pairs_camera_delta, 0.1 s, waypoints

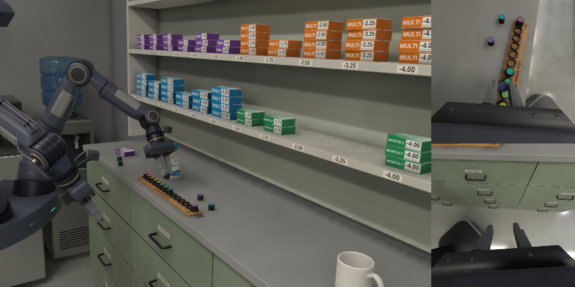R -334 192 1121, 34 78 52, 67 19 -72, 42. L -188 111 1574, 33 92 -20, -75 12 -65, 21. Camera 548, 4 -97 -23

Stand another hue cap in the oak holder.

R: position x=+0 y=+0 z=+0 rotation rx=+0.0 ry=+0.2 rz=+0.1 | L: position x=+40 y=+16 z=-63 rotation rx=-0.1 ry=+1.5 rz=+0.1 grip=-11
